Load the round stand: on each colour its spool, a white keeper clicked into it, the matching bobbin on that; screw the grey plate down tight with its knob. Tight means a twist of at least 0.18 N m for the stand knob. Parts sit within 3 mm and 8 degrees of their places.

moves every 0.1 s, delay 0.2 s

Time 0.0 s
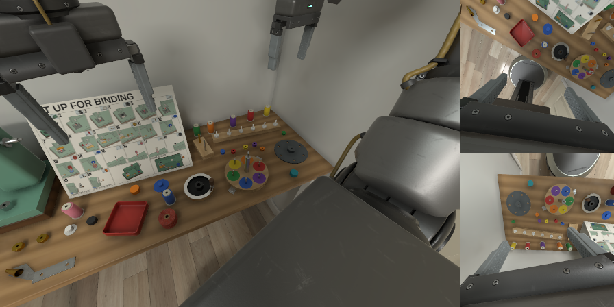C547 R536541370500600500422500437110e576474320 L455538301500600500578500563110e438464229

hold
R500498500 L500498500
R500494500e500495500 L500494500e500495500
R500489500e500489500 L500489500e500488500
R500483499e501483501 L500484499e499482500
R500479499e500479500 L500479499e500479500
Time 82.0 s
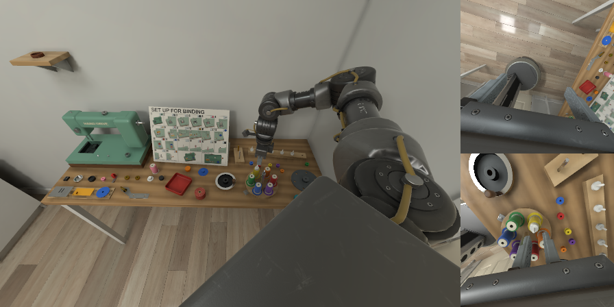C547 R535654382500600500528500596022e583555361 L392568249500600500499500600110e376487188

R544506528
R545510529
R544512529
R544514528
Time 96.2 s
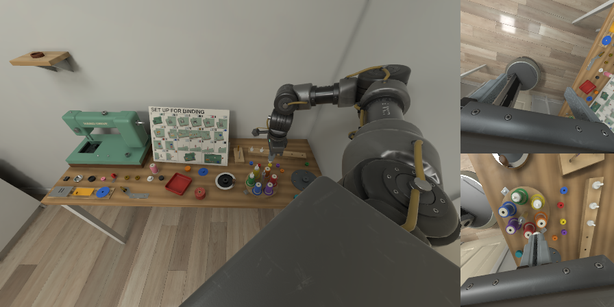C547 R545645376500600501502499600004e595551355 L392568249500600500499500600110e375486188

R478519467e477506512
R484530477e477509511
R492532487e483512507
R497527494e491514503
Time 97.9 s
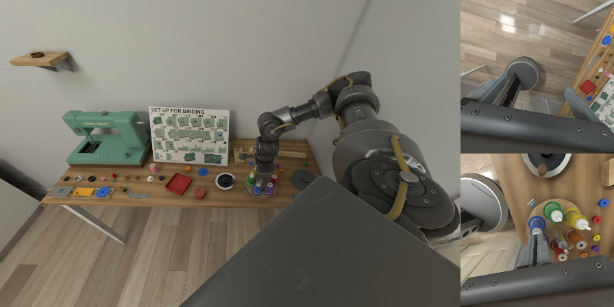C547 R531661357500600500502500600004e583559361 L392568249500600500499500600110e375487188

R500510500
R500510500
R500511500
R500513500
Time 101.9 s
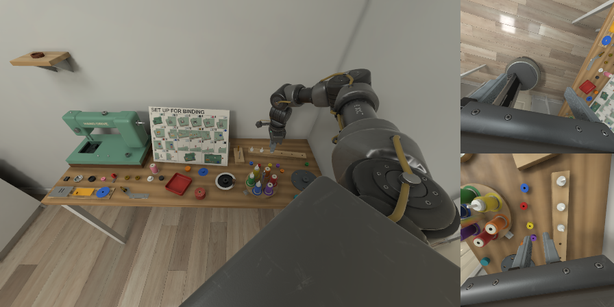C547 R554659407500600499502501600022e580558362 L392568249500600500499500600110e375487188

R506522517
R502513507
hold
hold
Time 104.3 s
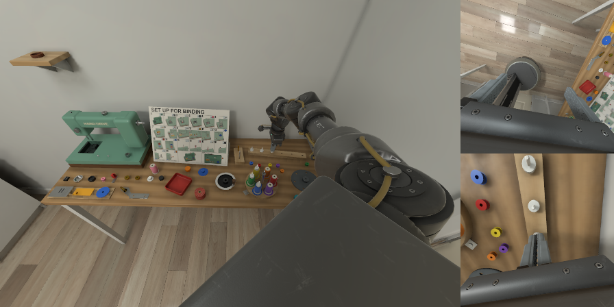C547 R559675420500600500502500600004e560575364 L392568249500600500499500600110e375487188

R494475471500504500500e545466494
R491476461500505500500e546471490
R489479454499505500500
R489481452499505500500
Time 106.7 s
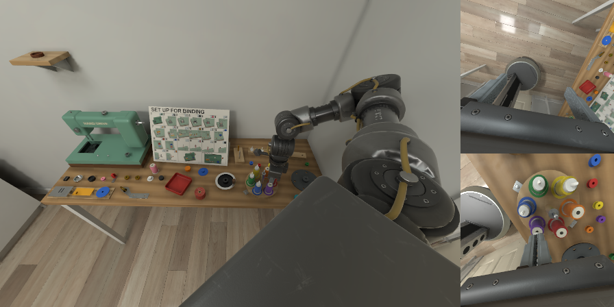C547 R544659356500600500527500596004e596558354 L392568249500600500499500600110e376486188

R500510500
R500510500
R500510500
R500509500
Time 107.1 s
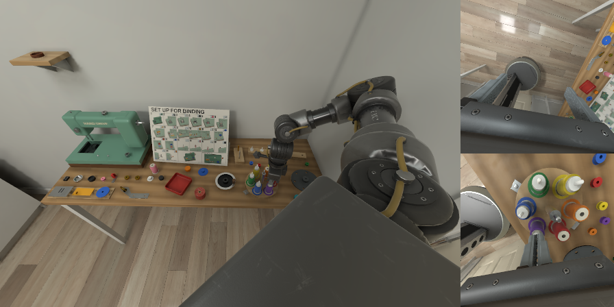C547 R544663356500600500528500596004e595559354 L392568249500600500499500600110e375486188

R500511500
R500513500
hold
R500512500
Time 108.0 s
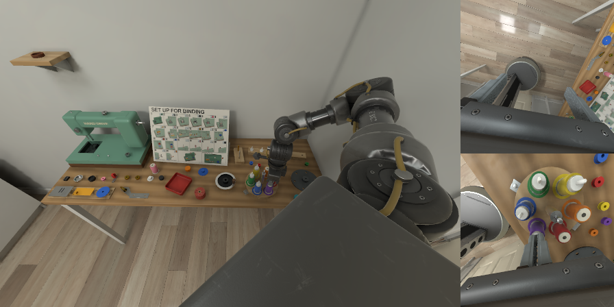C547 R544664357500600500528500596004e594560355 L392568249500600500499500600110e375487189

R500497499
hold
hold
R500500501
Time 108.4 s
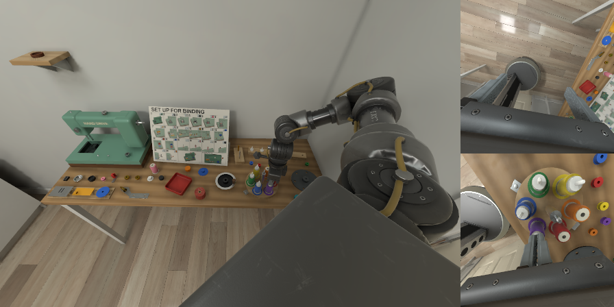C547 R544663356500600500528500596004e595560355 L392567249500600500499500600110e376486188

hold
hold
R500502500
R500504500500500500510
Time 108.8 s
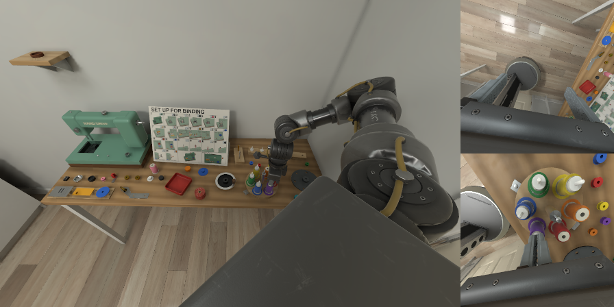C547 R544663356500600500528500596004e595560354 L392568249500600500499500600110e375486188

hold
hold
hold
R500499499
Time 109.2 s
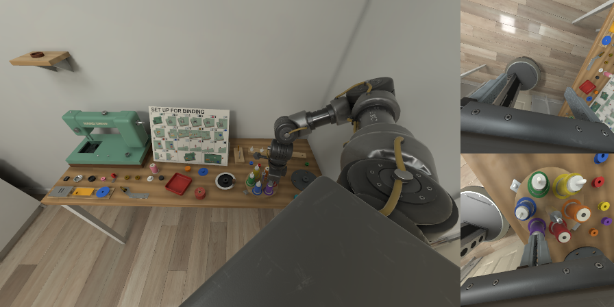C547 R544664357500600500528500596009e595560354 L392568249500600500499500600110e376486188

R500492499
R500484500
R500474500
R500467500500500500508
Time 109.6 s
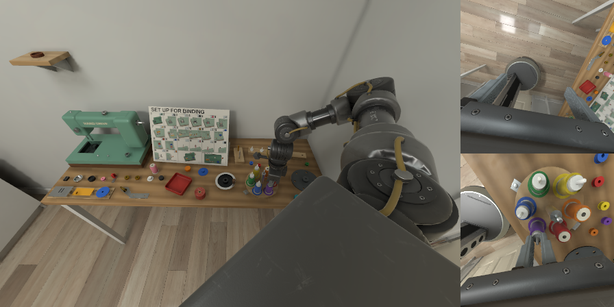C547 R544663356500600500528500596014e595560354 L392568249500600500499500600110e375486188

R500469500
R500477500
R500489500
R500496500
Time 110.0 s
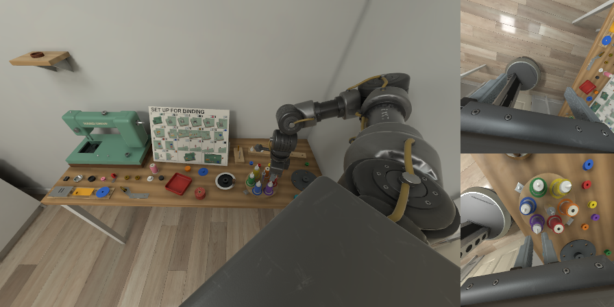C547 R544651357500600500528500596022e599556352 L392568249500600500499500600110e375486188

hold
hold
hold
hold
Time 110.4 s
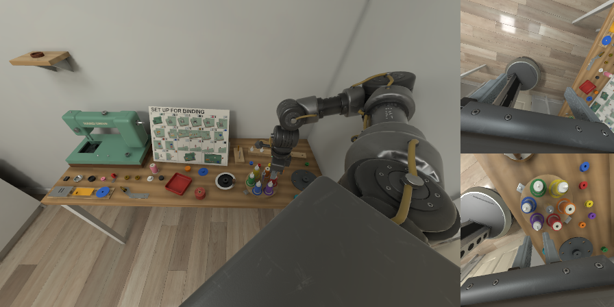C547 R544648356500600500528500596022e599555352 L392568249500600500499500600110e375486188

hold
B500500501
B500500509
B500500525
R499500500 L499500499 B500500542
R497499499 B500500556
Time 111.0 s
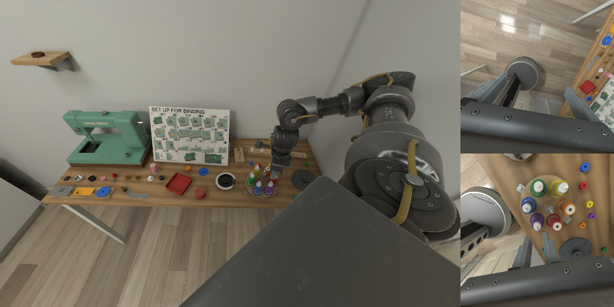C547 R544649356500600500528500596022e599555352 L392568249500600500499500600110e375486188

R497499499 L498501497 B500500564
B500500567
B500500565
L501499500 B501500557
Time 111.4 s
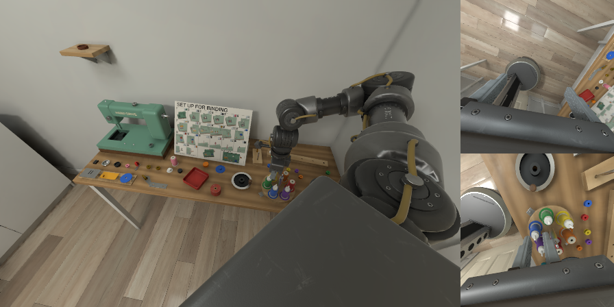C547 R544649356500600500528500596022e599555352 L392568249500600500499500600110e376486188

B501500544
B500500529
L501500502 B501500512
R503500500 B510500495
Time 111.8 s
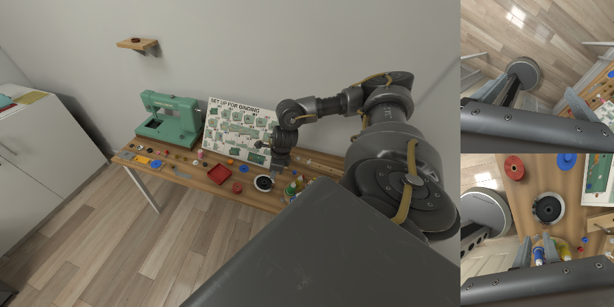C547 R544648357500600500528500596022e599555353 L392568249500600500499500600110e376487188

B524499480
B539499471
B550499467
R496502504 L495503507 B554499464
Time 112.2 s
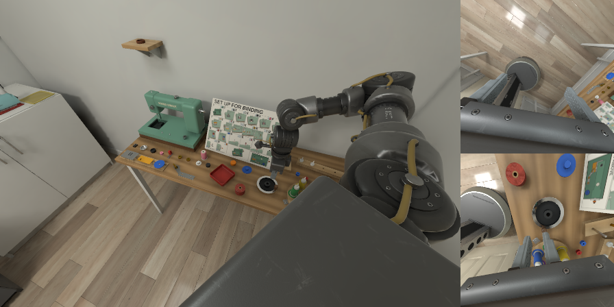C547 R544648357500600501528499596022e598555354 L392567249500600501499499600110e374487190

B552499462
L502499499 B543499468
R504499497 B530500477
B513500489
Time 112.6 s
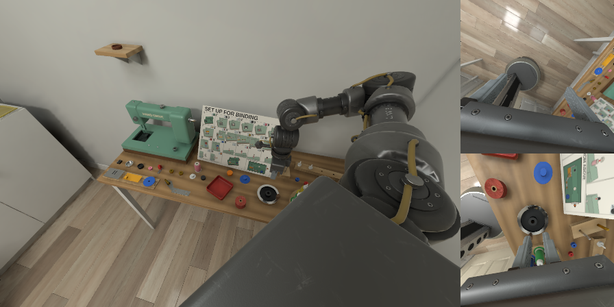C547 R545649356500600500528500596022e601554351 L393568249500600500499500600110e377486187

R501498497 L502498495
hold
hold
R499501501
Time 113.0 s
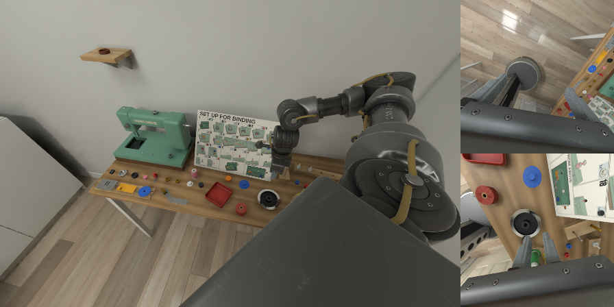C547 R545649356500600500528500596022e599555351 L392568249500600500499500600110e376486187

hold
hold
hold
hold
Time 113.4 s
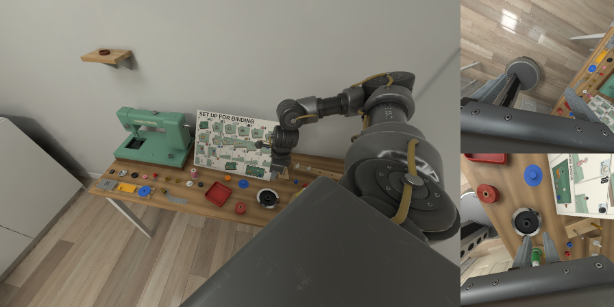C547 R544649356500600500528500596022e599555352 L392568249500600500499500600110e376486188

L500500498
hold
R501501501
R506502504500502500500
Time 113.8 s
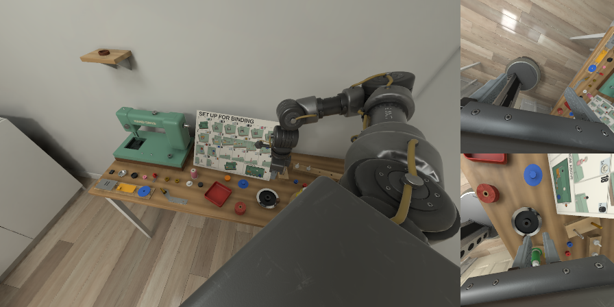C547 R544648357500600500528500596022e599555353 L392568249500600500499500600110e375486189

R514504507500505500500
R524507513500508500500
R533511518500511500500
R540513523500514500500
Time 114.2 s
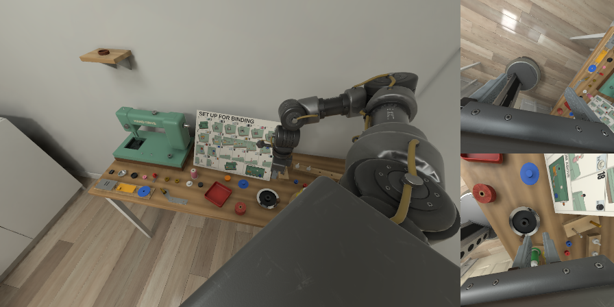C547 R547649358500600500531500595022e601555351 L392568249500600500499500600110e376486188

R544514525500515500500
R545514525500515500500
R544515524501515500500
R543515524501515500500
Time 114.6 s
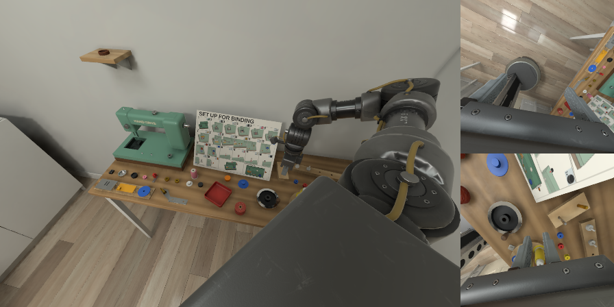C547 R562654366500600499547501588022e609555344 L392568249500600500499500600110e375486188

R545515524501516500500
R544515525500515500500
R544516525500515500500
R542517524501514500500
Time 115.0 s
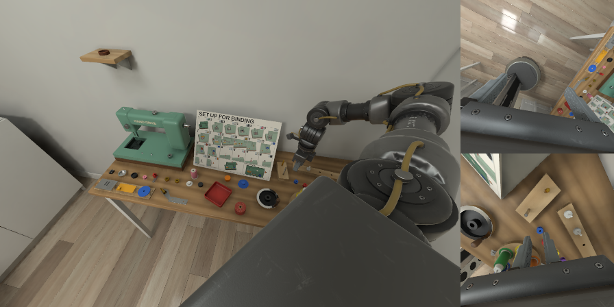C547 R578660375500600500563500578022e614556340 L392568249500600500499500600110e375487188

R538516521501513499500
R529513516501510499500
R520511511500507500500
R510507506500504500500
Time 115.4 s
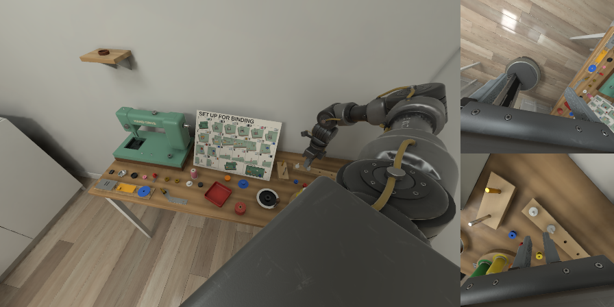C547 R597667386500600500579500562022e612558341 L392568249500600500499500600110e375486188

hold
hold
hold
R500499500
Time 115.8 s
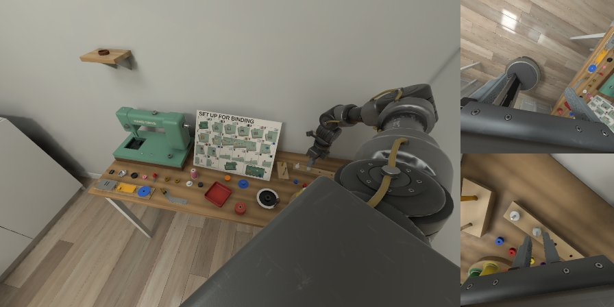C547 R603671389500600499583500556022e610559343 L392568249500600500499500600110e375486188

R500500500
R500507500
R500515500
R500518500e490506508
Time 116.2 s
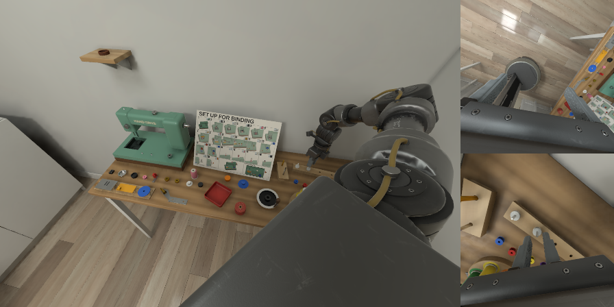C547 R603670389500600500583500556022e610559343 L392568249500600500499500600110e375486188

R500516500e491506507
R499510500e495504503
Re499502500
hold
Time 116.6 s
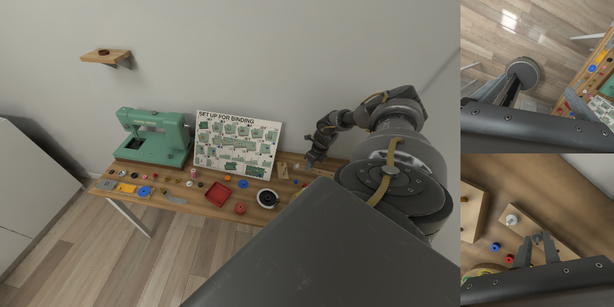C547 R602677389500600500583500556022e606562346 L392568249500600500499500600110e375486188

R500499500500500500478
hold
hold
hold
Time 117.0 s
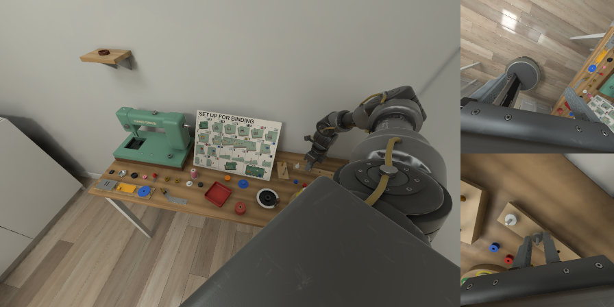C547 R603678389500600500583500556022e606562346 L392568249500600500499500600110e375486188

hold
hold
hold
R500496500
R500492500
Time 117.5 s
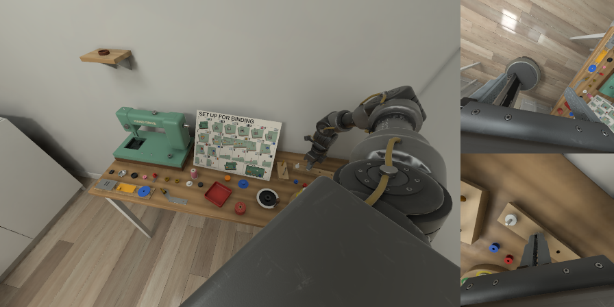C547 R603678389500600500583500556004e606562346 L392568249500600500499500600110e375486188

R500488500
R501485498
R504482492
R509481483
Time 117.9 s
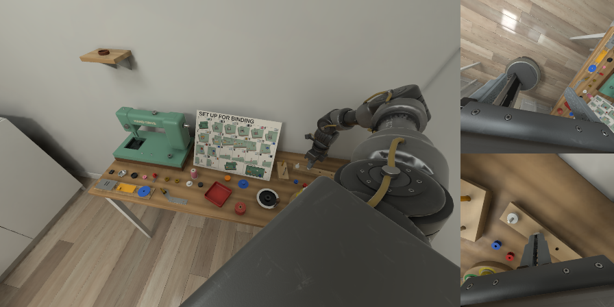C547 R603674389500600500583500556004e607561345 L392568249500600500499500600110e375486188

R513481471
R515482461
R514483454
R510485451e530490457
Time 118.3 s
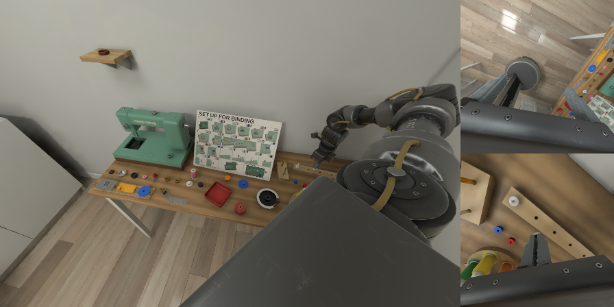C547 R606667380500600500583500556004e616556338 L392568249500600500499500600110e376486188

R504487450e527492458
R498488450e524493459
R493489450
R488490451500500500500
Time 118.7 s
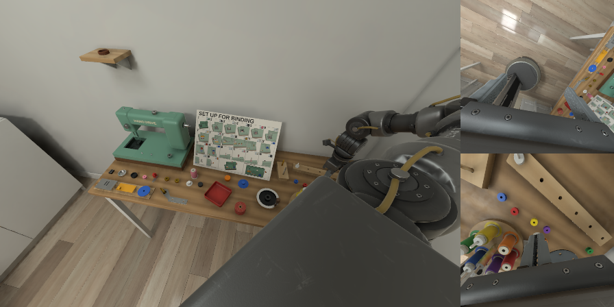C547 R610661361500600500583500556004e628552320 L392567249500600500499500600110e375487188

R483491455
R480493459e508497479
R483497468e505500486
R487501479e502500494
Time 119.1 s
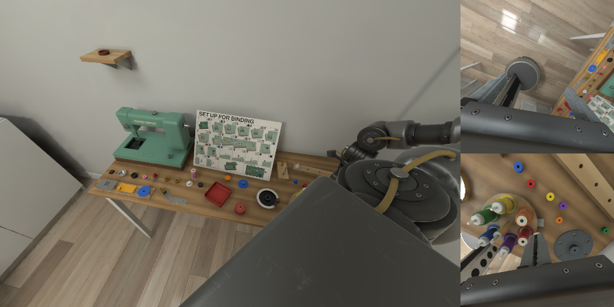C547 R604657342500600501583499556004e635548307 L392568249500600500499500600110e375487189

R493502489
hold
hold
hold
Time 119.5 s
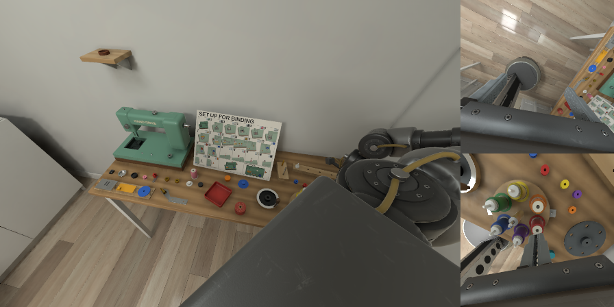C547 R600657334500600500583500556004e636548303 L392568249500600500499500600110e375487188

hold
R500503500
R501507500
R501509501
R500509500
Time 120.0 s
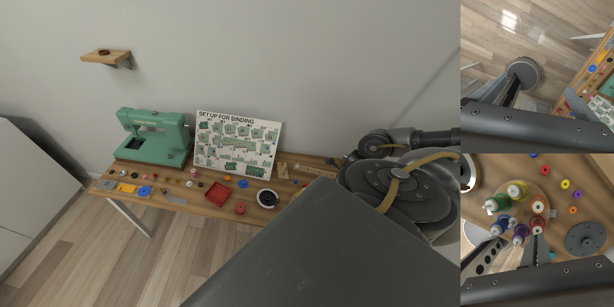C547 R600658334500600500583500556004e636548304 L392568249500600500499500600110e375486188

R499509500
R500509500
R500510500
R500510500
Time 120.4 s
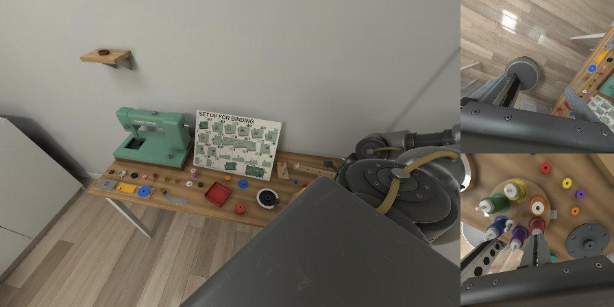C547 R600661334500600500583500556004e635549306 L392568249500600500499500600110e375486188

R500510500
R500509500
R501511500
R501513500
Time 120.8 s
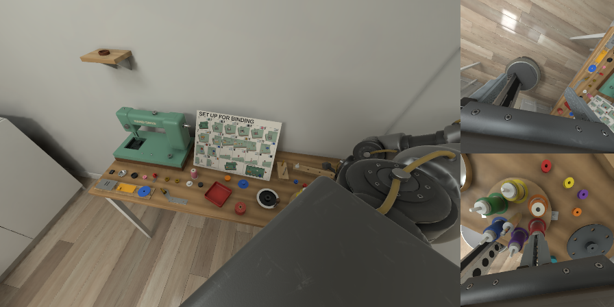C547 R600664334500600500583500556004e635550309 L392568249500600500499500600110e376487189

R501513500
R500512500
R500507500
R500502500e501502498
R500499500e502502496
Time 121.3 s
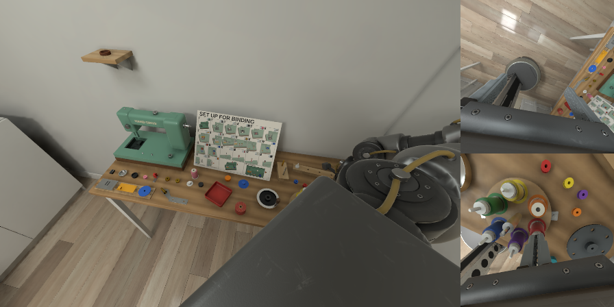C547 R601665335501600501583499556004e635551310 L392568249500600500499500600110e376487189

R500496500
R500495500
hold
hold
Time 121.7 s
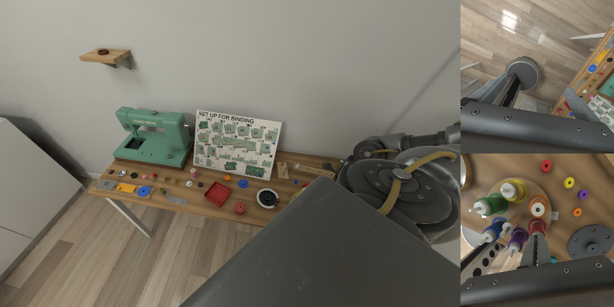C547 R600664334500600500583500556004e634550307 L392567249500600500499500600110e375486188

hold
R501503500
R500504500500500500510
R500503500
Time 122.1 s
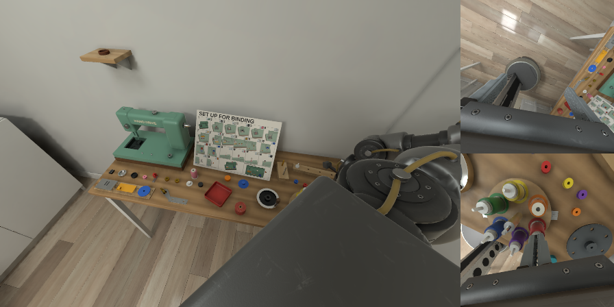C547 R600663334500600500583500556004e635550307 L392567249500600500499500600110e376486188

hold
hold
hold
R500496500
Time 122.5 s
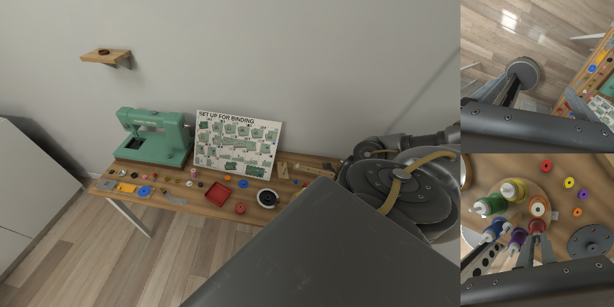C547 R600664334500600500583500556014e635550308 L392567249500600500499500600110e376486188

R500491500
R500486500
R500483500500500500508
R499480505
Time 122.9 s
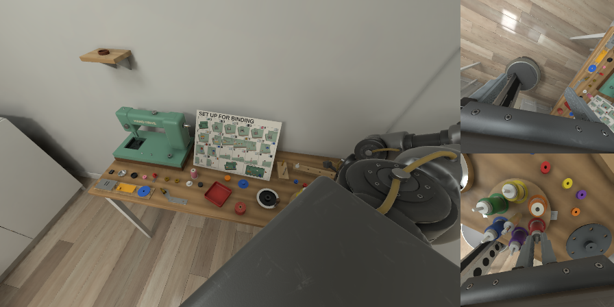C547 R600662334500600500583500556014e635550307 L392567249500600500499500600110e375486188

R497479514
R494485529
R492494542e490507527
R490503551e484513538
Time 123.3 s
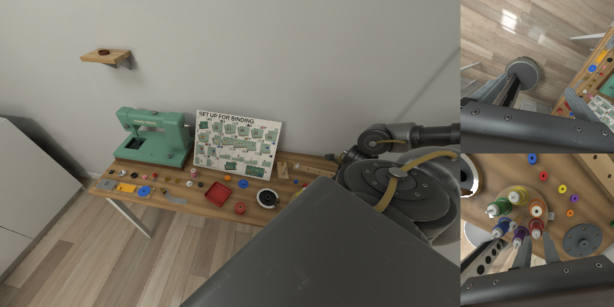C547 R599654338500600500583500556022e635547305 L392567249500600500499500600110e375486189

R490509555
R490514554
R490516553
R489518553
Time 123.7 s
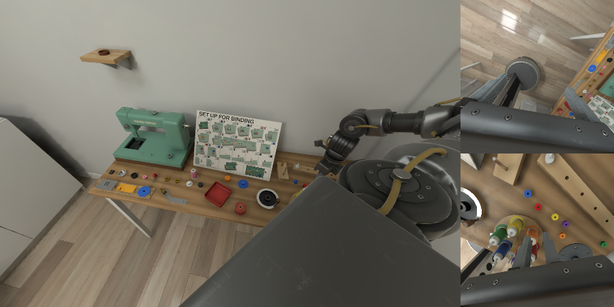C547 R595656358500600500583500556022e629551318 L392568249500600500499500600110e375487188

R490519552
R491520550
R492521546
R494519535
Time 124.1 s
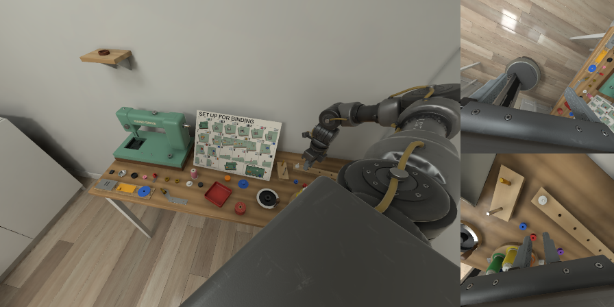C547 R592662377500600499583500556022e617555336 L392568249500600500499500600110e375487188

R496515523
R498507511
R499502503
hold
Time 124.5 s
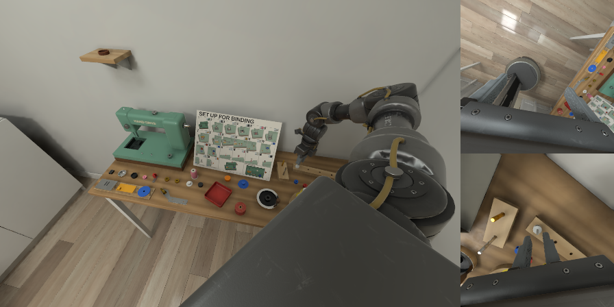C547 R589670393500600499583500556022e605560347 L392568249500600500499500600110e375487188

hold
hold
R500508500
R500516500
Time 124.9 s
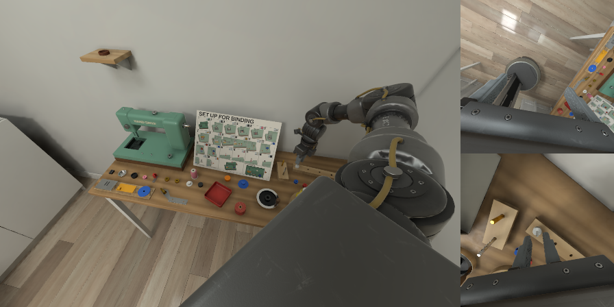C547 R589670393500600500583500556022e604561348 L392568249500600500499500600110e375487188

R500519500
R500516500
hold
R500503500
